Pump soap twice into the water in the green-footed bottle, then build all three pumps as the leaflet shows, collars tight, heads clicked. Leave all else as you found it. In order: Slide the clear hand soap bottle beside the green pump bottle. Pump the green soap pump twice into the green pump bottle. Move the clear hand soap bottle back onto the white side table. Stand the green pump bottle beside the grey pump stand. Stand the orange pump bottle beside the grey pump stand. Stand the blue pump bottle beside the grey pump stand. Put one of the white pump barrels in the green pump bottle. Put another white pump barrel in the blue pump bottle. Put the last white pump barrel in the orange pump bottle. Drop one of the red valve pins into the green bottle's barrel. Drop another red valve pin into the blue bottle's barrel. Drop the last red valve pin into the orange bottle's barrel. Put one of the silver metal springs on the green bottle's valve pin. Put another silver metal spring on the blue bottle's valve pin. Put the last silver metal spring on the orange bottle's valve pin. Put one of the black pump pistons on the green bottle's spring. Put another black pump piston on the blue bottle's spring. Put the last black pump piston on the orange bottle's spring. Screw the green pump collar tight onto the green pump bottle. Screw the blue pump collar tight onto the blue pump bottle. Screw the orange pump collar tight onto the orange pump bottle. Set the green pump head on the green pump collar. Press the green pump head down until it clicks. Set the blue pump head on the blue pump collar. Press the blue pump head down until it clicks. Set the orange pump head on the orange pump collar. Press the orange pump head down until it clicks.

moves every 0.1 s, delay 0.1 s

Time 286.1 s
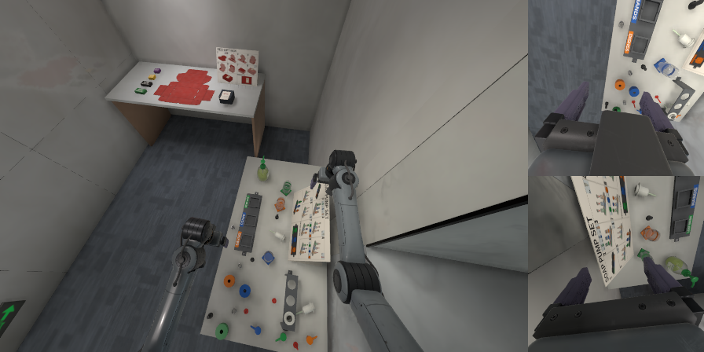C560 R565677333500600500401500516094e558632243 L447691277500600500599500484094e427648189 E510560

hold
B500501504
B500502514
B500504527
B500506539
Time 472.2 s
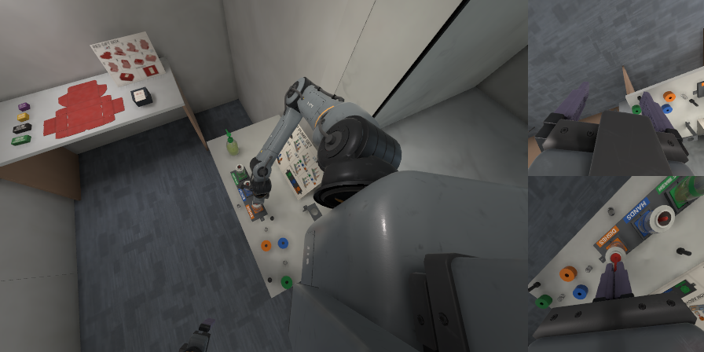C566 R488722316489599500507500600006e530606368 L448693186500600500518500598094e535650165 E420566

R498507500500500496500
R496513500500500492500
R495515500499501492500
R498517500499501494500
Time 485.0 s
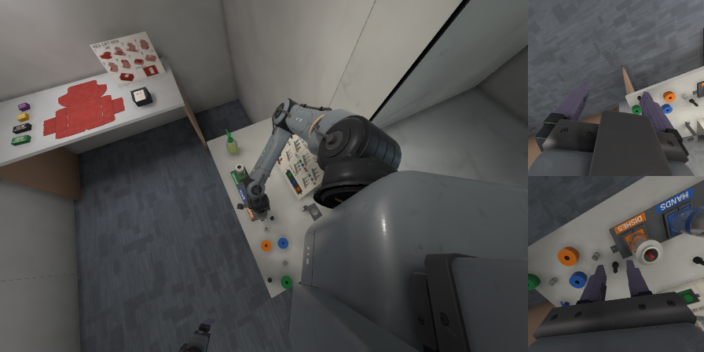C566 R493732299500600500482500598037e520619358 L448693186500600500518500598094e535650165 E420566

R513532472
R512529475
R508521481
R505513486
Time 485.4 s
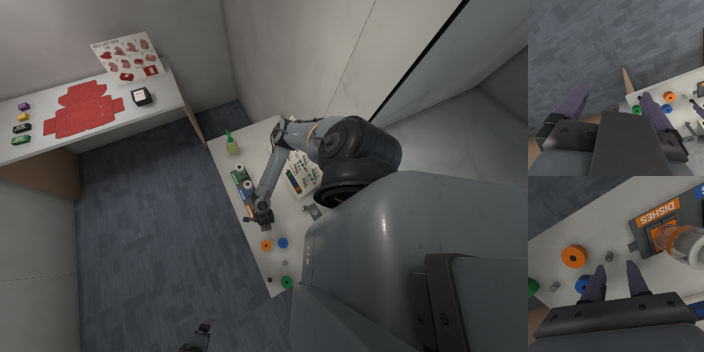C566 R499746287500600500482500598037e519630347 L448693186500600500518500598094e535650165 E420566

R502507494
R502504498
hold
hold
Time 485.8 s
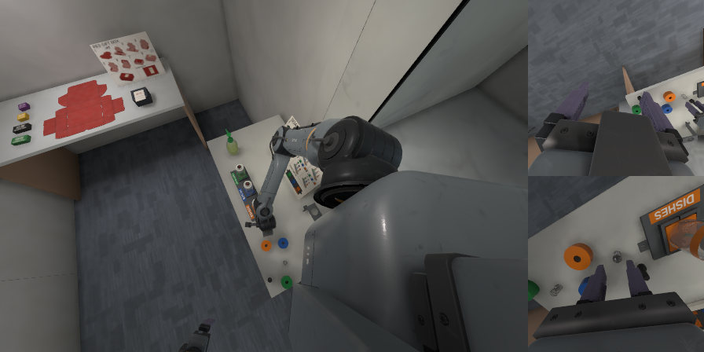C566 R500751284500600500482500598037e518633343 L448693186500600500518500598094e535650165 E420566

hold
R500510501
R500520502
R500522501
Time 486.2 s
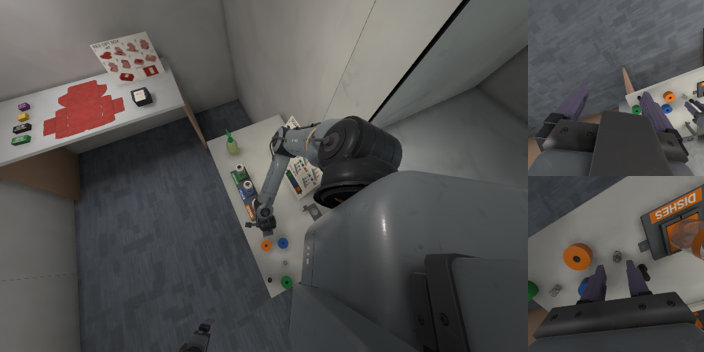C566 R500752284500600500482500598037e518633343 L448693186500600500518500598094e535650165 E420566

R500520500500500500497
R500516500
R500512500
R499507501
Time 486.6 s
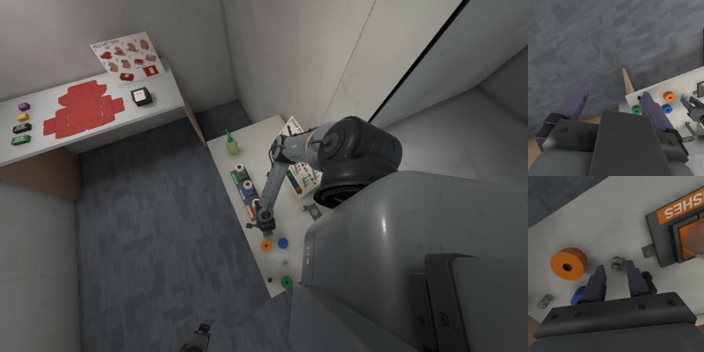C566 R500761284500600500482500598037e518637337 L448693186500600500518500598094e535650165 E420566

R499502501500500501497
hold
R501500500500500500497
hold
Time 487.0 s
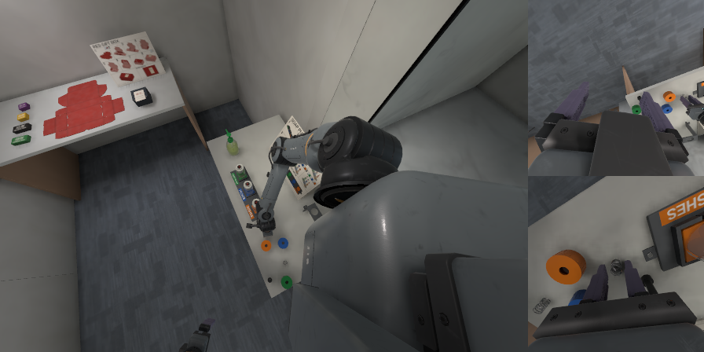C566 R500763284500600500482500598028e517637336 L448693186500600500518500598094e535650165 E420566

R500500500500500500497
hold
R500500500500500500497
hold
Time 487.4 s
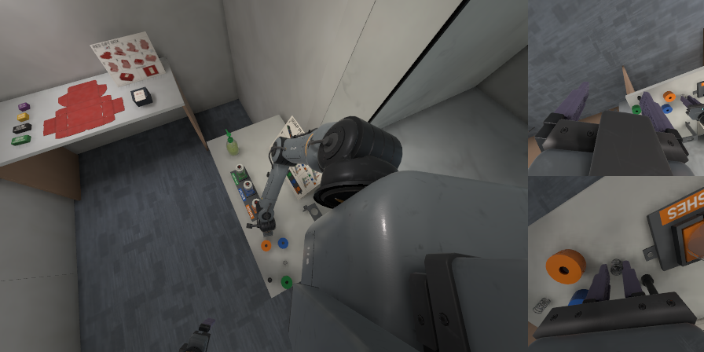C566 R500763284500600500482500598025e517637336 L448693186500600500518500598094e535650165 E420566

R500500500500500500497
hold
R500500500500500500497
hold
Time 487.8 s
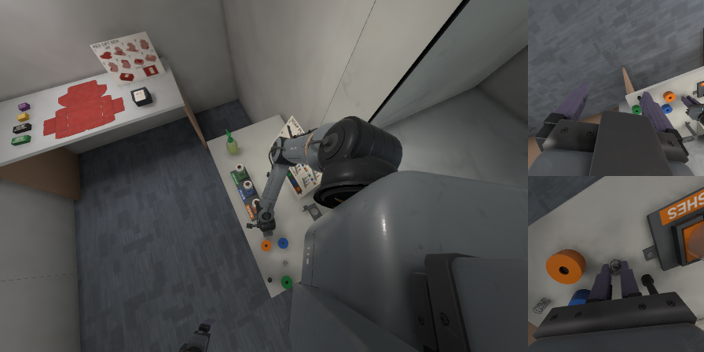C566 R500763284500600500482500598020e517637336 L448693186500600500518500598094e535650165 E420566

hold
hold
R500489500
R499478502
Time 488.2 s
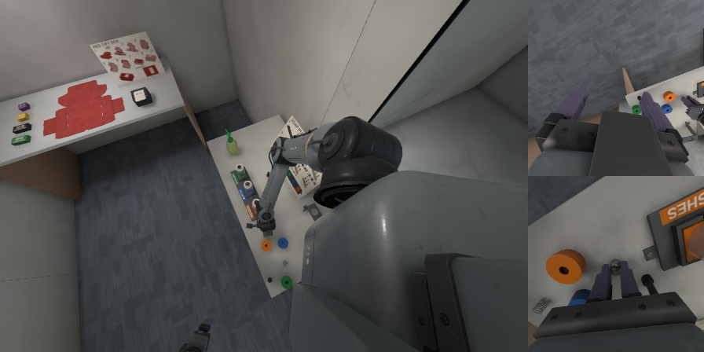C566 R500763284500600500482500598019e517637336 L448693186500600500518500598094e535650165 E420566

R497472507
R495470512
R493468518
R491467524500500501500
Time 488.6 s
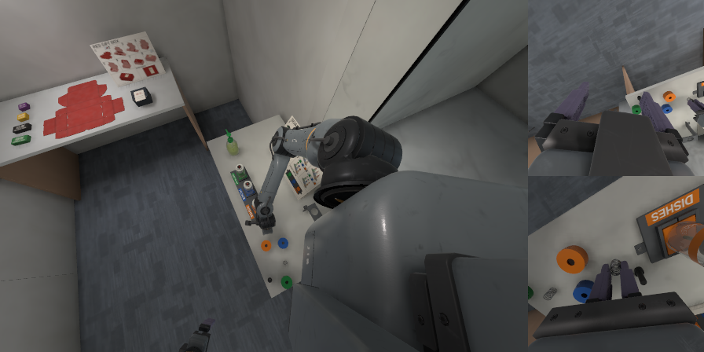C566 R499751287500600500482500598019e518632345 L448693186500600500518500598094e535650165 E420566

R489465528
R489463530500500501500
R489463529
R490466527499500501500e504470522
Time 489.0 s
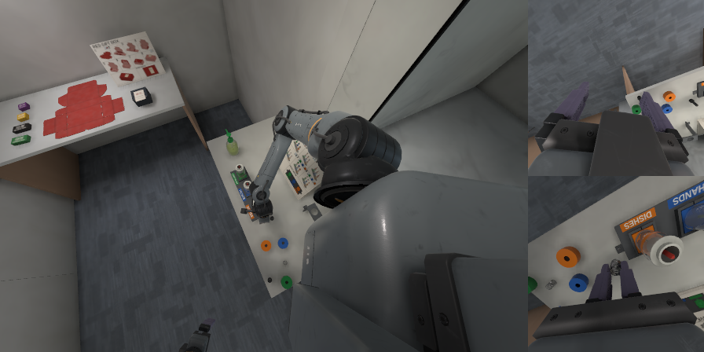C566 R494736299498600500482500598019e521620357 L448693186500600500518500598094e535650165 E420566

R491473523
R491479522
R491486524500500501500
R489492530
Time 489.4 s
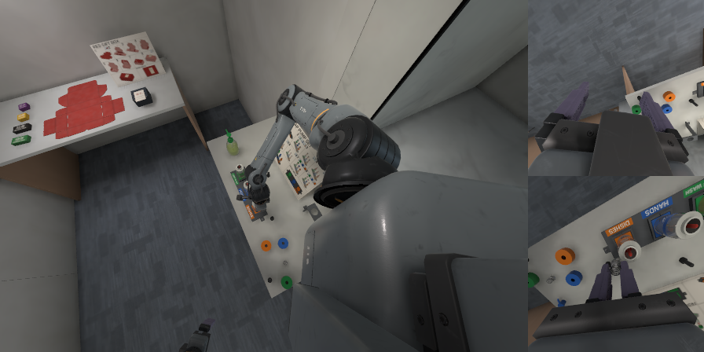C566 R490723310497600499482500598019e523609365 L448693186500600500518500598094e535650165 E420566

R486496536500500501500
R484497540
R485498539500500502500
R487499534
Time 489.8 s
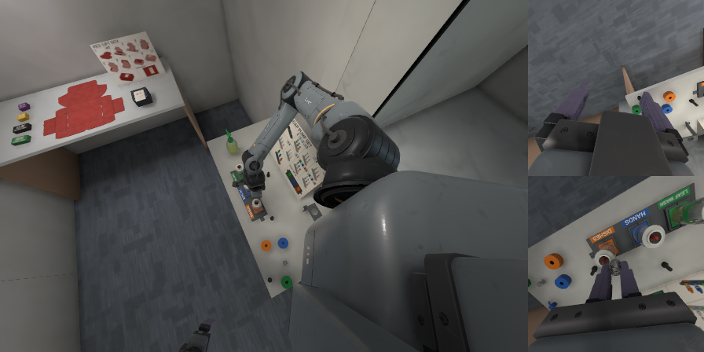C566 R485720325495600499482500598019e527601369 L448693186500600500518500598094e535650165 E420566

R491500524
R493501516500500501500
R496504508
R498506503
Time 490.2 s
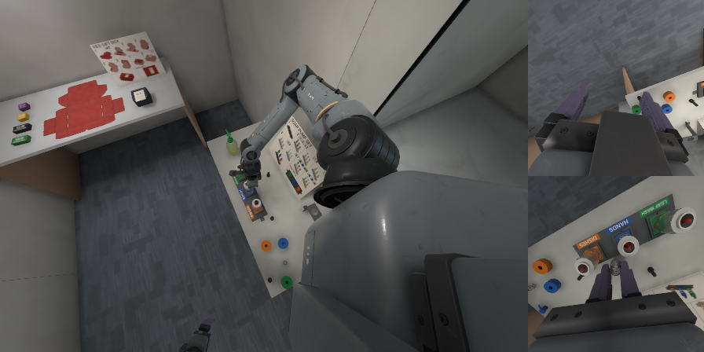C566 R480720337493600499482500598019e528598371 L448693186500600500518500598094e535650165 E420566

R500506500
R501505500
R501503500
R500502500
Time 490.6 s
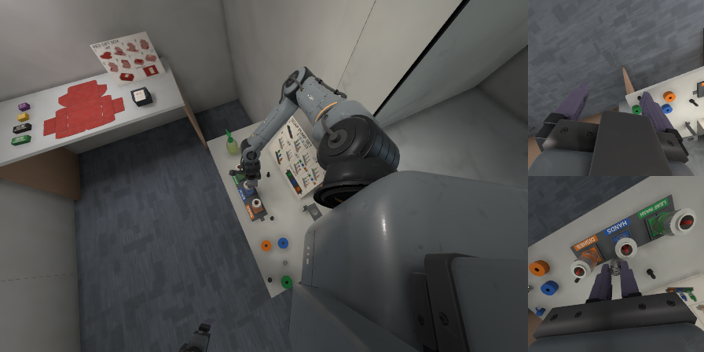C566 R480723337493600499482500598019e528599370 L448693186500600500518500598094e535650165 E420566

hold
hold
hold
R494502506
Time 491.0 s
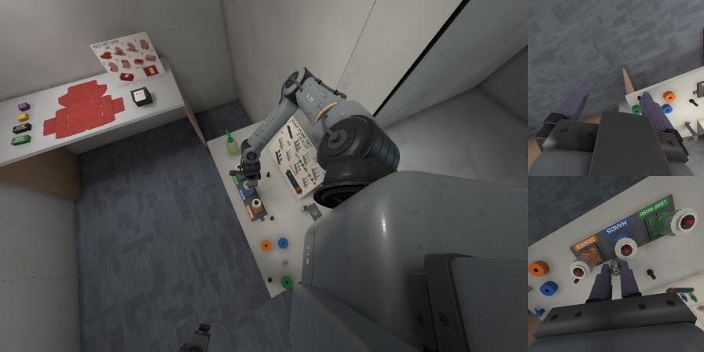C566 R480723338493600499482500598019e528600370 L448693186500600500518500598094e535650165 E420566

R488504512
R487504513
R490505509
R494507505
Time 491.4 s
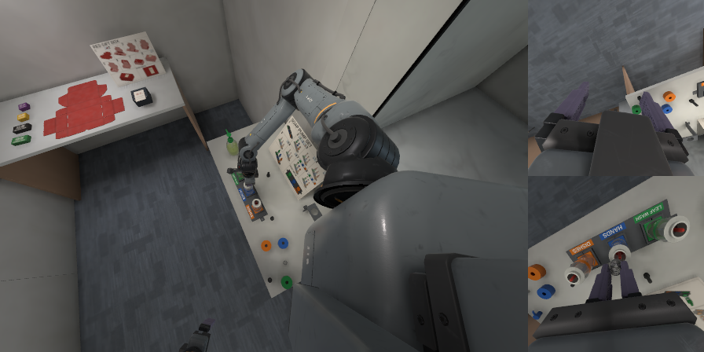C566 R476725341493600499482500598019e526601370 L448693186500600500518500598094e535650165 E420566

R497508502
R499509501
R500508500
hold
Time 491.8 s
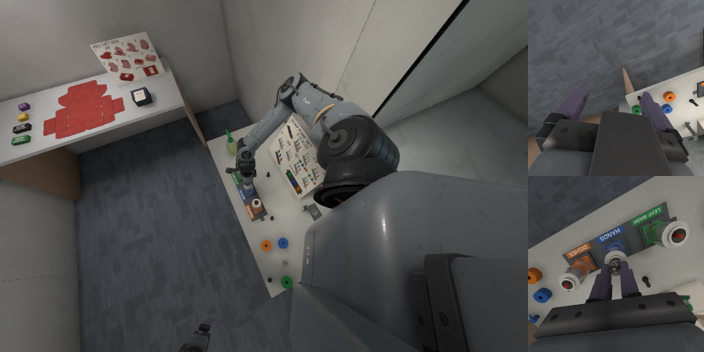C566 R474728343493600499482500598019e524603368 L448693186500600500518500598094e535650165 E420566

R501501500
hold
hold
R500504500500500498500
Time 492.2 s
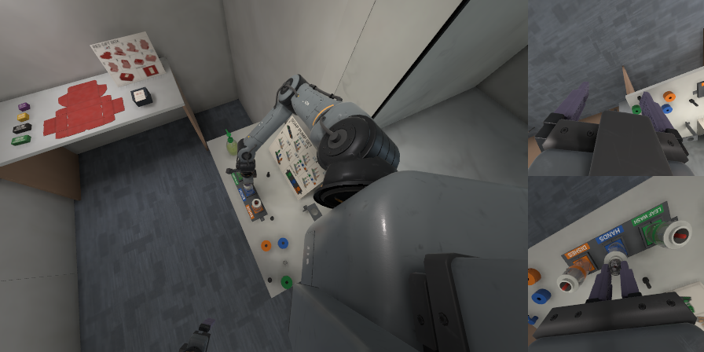C566 R474729343493600499482500598019e524604368 L448693186500600500518500598094e535650165 E420566

R499507500500500496500
R498508499500500495500
R499507500501500496515
R499504500
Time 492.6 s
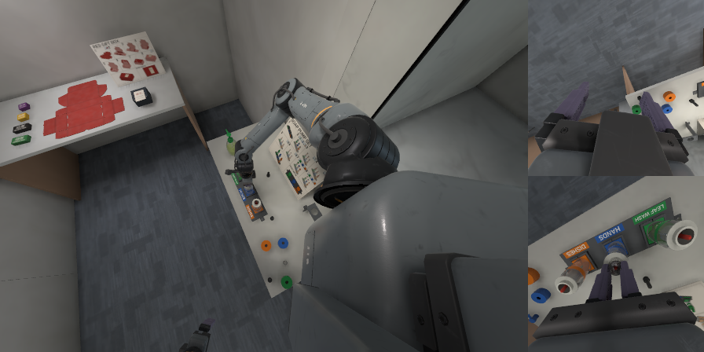C566 R474732343498600499482501598019e521606366 L448693186500600500518500598094e535650165 E420566

R500502500500500499500
hold
hold
hold
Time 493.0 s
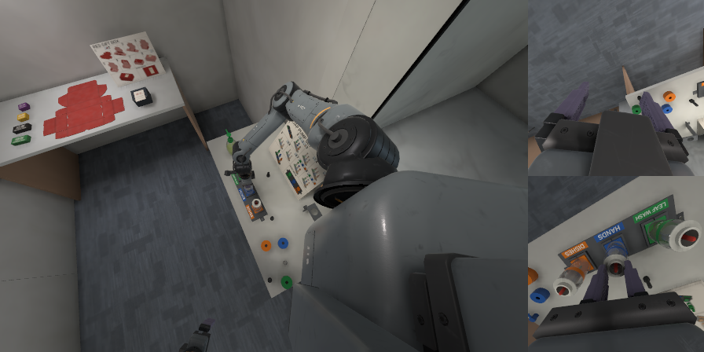C566 R474733343500600499482501598034e519607365 L448693186500600500518500598094e535650165 E420566

hold
hold
hold
R501490500
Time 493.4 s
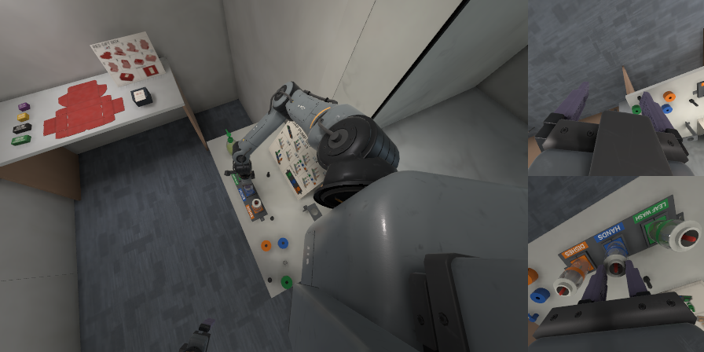C566 R474733343500600499482501598034e519607365 L448693186500600500518500598094e535650165 E420566

R502482498500500500504
R504482493
R507487485
R511493478
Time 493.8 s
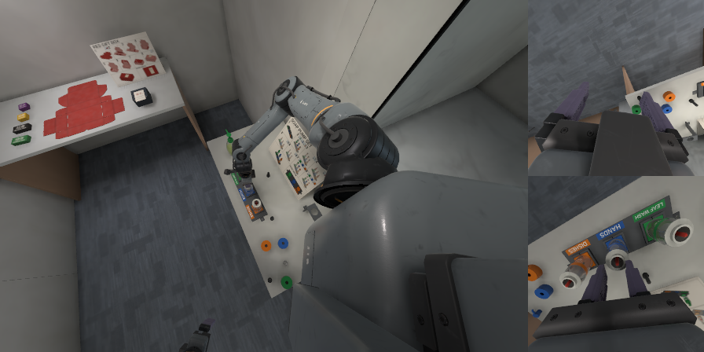C566 R475726340500600500482500598034e522603368 L448693186500600500518500598094e535650165 E420566

R514498472
R518501464
R521503457
R524504455
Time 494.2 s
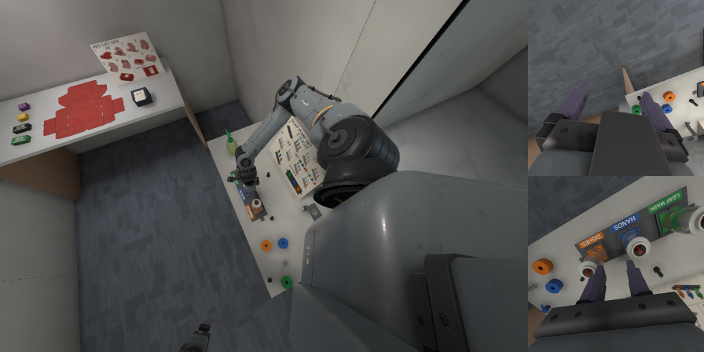C566 R481725329500600499482500598038e523605367 L448693186500600500518500598094e535650165 E420566

R524505454e496515491
R523507455e494518488
R523509455
R524512455
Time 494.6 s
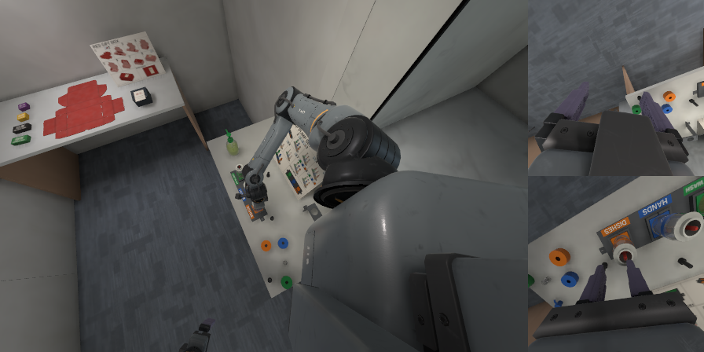C566 R491727309500600500482500598038e522612363 L448693186500600500518500598094e535650165 E420566

R523514455
R522515455
R523515456
R522515457
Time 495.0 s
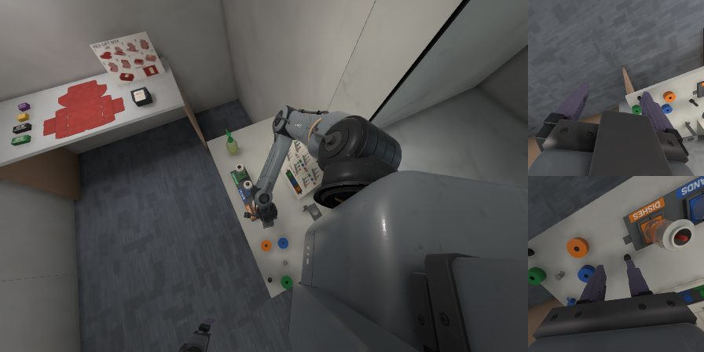C566 R501733289500600500482500598038e520623354 L448693186500600500518500598094e535650165 E420566

R522515457
R522516456
R523516456
R523515456
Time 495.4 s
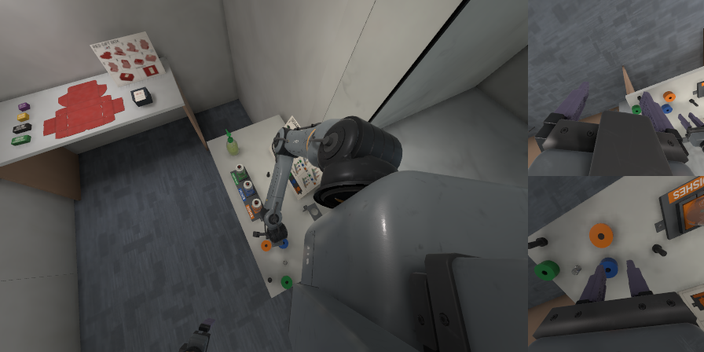C566 R511741269500600500482500598038e520635341 L448693186500600500518500598094e535650165 E420566

R523515457
R521514460
R518512464
R514508472
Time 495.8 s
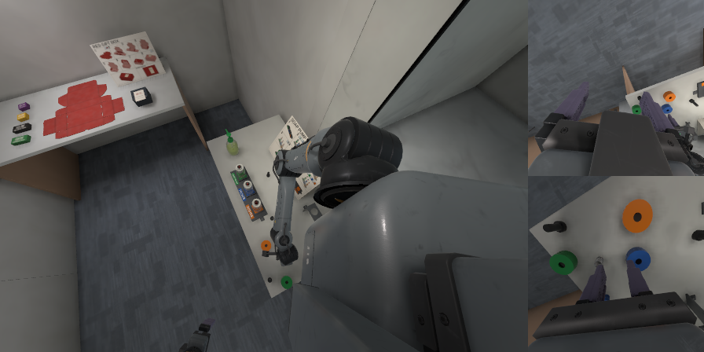C566 R521747250500600500482500598038e520644325 L448693186500600500518500598094e535650165 E420566

R508504481
R504503491
R502503498
hold
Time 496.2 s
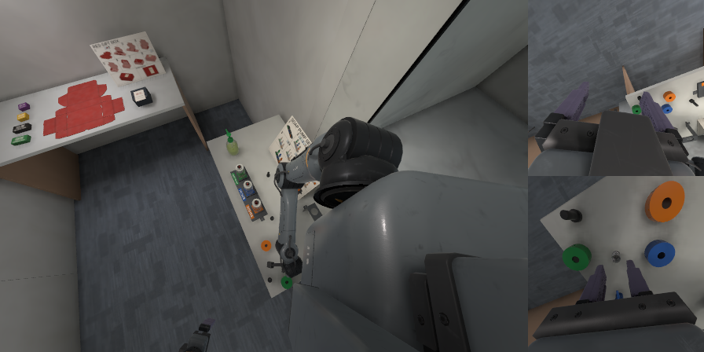C566 R525750241500600500482500598038e521647317 L448693186500600500518500598094e535650165 E420566

hold
hold
R500510500
R500521500
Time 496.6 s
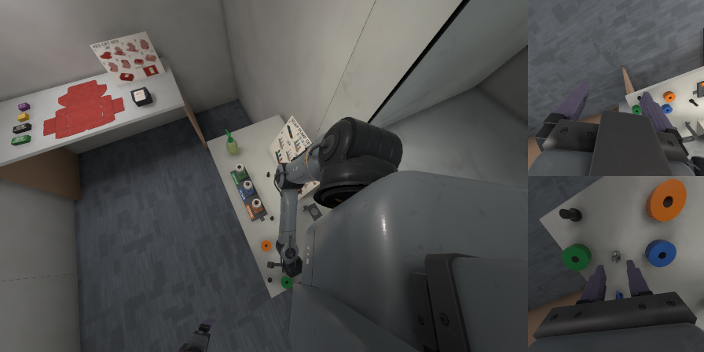C566 R526751241500600499482501598038e521648316 L448693186500600500518500598094e535650165 E420566

R500522499
R500519500501500500497
R500516500
R500513499
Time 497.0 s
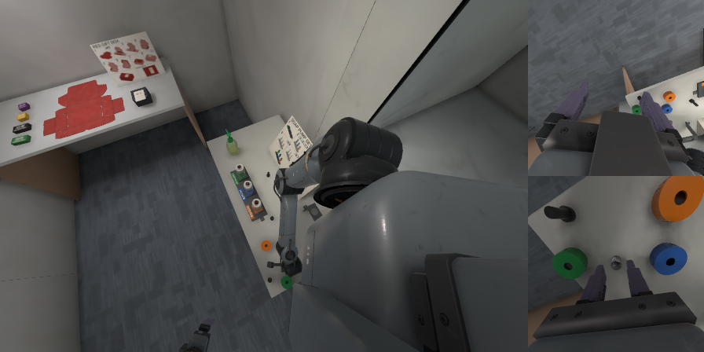C566 R526759241500600500482500598038e521649311 L448693186500600500518500598094e535650165 E420566

R500507501
hold
R500500500499500500497
hold
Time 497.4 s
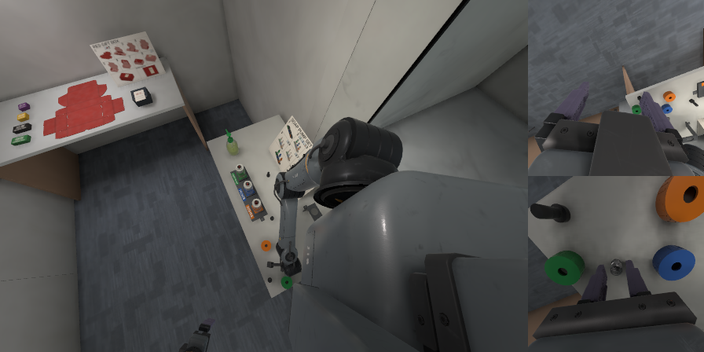C566 R526763241500600500482500598035e521649309 L448693186500600500518500598094e535650165 E420566

R500500500500500500497
hold
R500500500500500500497
hold
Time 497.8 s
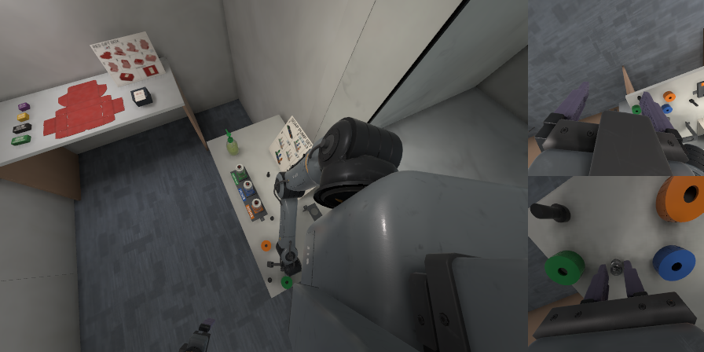C566 R526763241500600500482500598026e521649309 L448693186500600500518500598094e535650165 E420566

R500500500500500500497
hold
R499500500500500500497
hold
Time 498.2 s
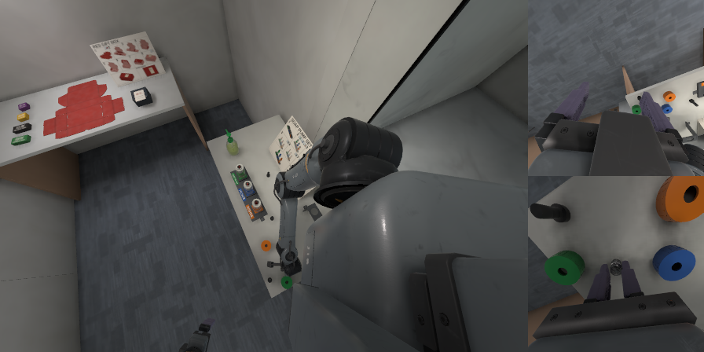C566 R526763241500600500482500598023e521649309 L448693186500600500518500598094e535650165 E420566

R500500500500500500497
hold
hold
hold
